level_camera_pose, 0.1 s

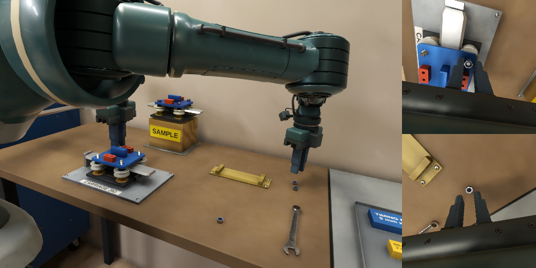R 294 312 673, 0 100 0, 78 0 62, 19. L -226 282 711, -1 100 0, 43 0 90, 18. Base. Camera 365, 2 32 95, 100 -6 0
R574578418500600500578500562019 L443570428499600500543500590018 B500500500

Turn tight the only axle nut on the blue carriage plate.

L443571429499600500541500591018
